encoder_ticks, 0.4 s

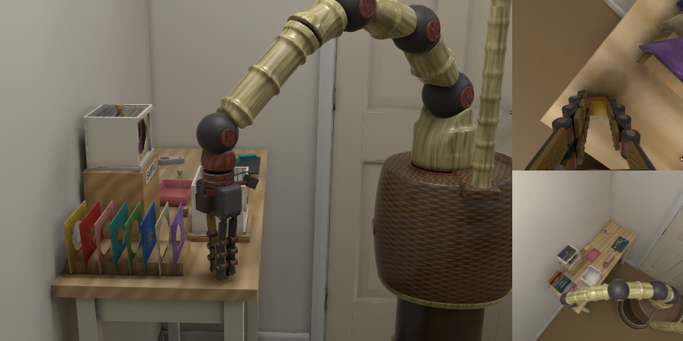R joints -43 41 24 65 0 50 -4, 552 489 30, -1 0 -100, 73 -69 0, 23. Torso joints 244. Camera 351 1686 594, 10 -95 -29, -99 -11 1
1558,2509,2319,2793,2051,2619,2006,23,244

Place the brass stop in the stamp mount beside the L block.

1559,2479,2308,2802,2051,2650,2006,17,244
